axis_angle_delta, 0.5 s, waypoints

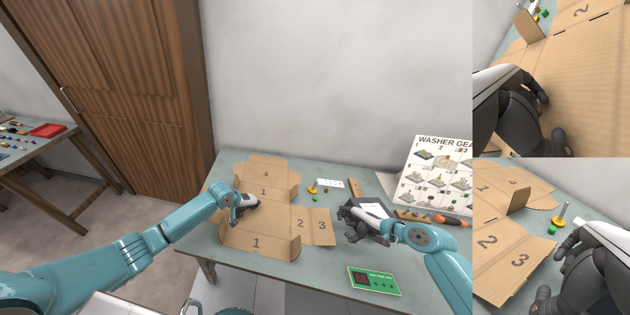R 469 -289 54, -6 34 -94, 98 20 1, 26, tips 16 18 106, 16 76 107, 6 44 74. L 480 53 -2, 0 0 -100, -70 71 0, 26, tips 16 -18 106, 17 -74 107, 6 -44 74. Base. Head 13 42. Camera 127 19 632, 72 17 -67, 23 -97 0

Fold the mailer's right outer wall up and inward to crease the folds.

right position: 0.4 3.8 -4.3; rotation: 0.93 0.16 -0.34 16.6; thumb: 0.0 0.0 0.0; index: -0.1 0.0 0.0; middle: 0.0 0.0 0.0
left position: -0.1 0.1 -0.8; rotation: 0.42 0.88 -0.22 0.4; gripper: 2.6; thumb: 0.0 0.0 0.0; index: -0.1 -0.2 0.2; middle: 0.0 0.0 0.0
